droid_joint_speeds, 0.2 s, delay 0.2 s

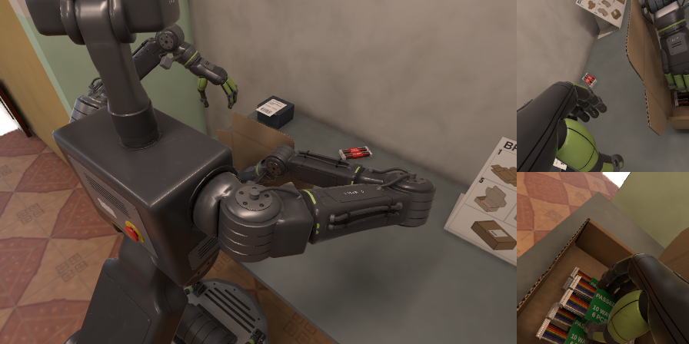R joints 79 37 -104 128 70 -43 4, 274 -6 63, -5 -1 -100, -1 100 -1, 45, tips 15 15 125, 21 76 126, 4 76 125, -13 75 121, -28 76 109. L joints 50 57 -23 123 94 -86 -6, 391 193 266, 4 -8 -100, -48 87 -9, 62, tips 15 -8 125, 21 -85 126, 4 -85 125, -13 -86 122, -27 -88 109. Torso joints 396. Base. Camera -175 -403 759, 57 44 -70, 61 -79 0

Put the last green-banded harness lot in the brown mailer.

[-0.06, -0.02, -0.03, -0.06, -0.05, 0.04, -0.03, 0.68, 0.001, -0.057, 0.011, 0.002, 0.031, 0.006, -0.001, 0.017, 0.005, 0.001, 0.009, 0.003, 0.000, 0.000, 0.000, 0.00, 0.00, 0.00, 0.00, 0.00, 0.00, 0.00, 0.36, 0.000, 0.000, 0.000, 0.000, 0.000, 0.000, 0.000, 0.000, 0.000, 0.000, 0.000, 0.000, 0.000, 0.000, 0.000, 0.000, 0.000, 0.000, 0.00]
